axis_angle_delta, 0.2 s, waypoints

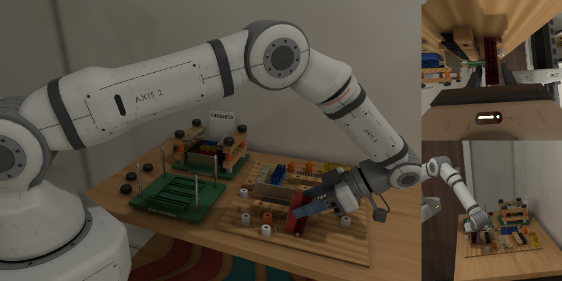R 529 -219 77, -41 73 -54, -87 -50 -1, 44. Camera -41 -498 491, 66 65 -38, 69 -72 -2

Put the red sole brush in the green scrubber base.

position: 0.0 0.0 -1.3; rotation: -0.99 0.11 0.07 0.3
